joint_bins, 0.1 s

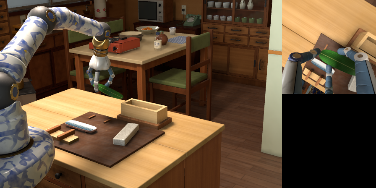R joints -22 58 -29 59 39 65 85, 683 145 161, 9 21 -97, -7 -97 -21, 53, tips 0 -34 146, 31 17 146, -30 17 146. Torso joints 549. Base. Camera -630 -933 696, 79 52 -33, 54 -84 -3

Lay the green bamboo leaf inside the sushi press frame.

144 129 136 123 137 130 115 69 128 128 128 128 128 128 128 128 128 128 128 128 128
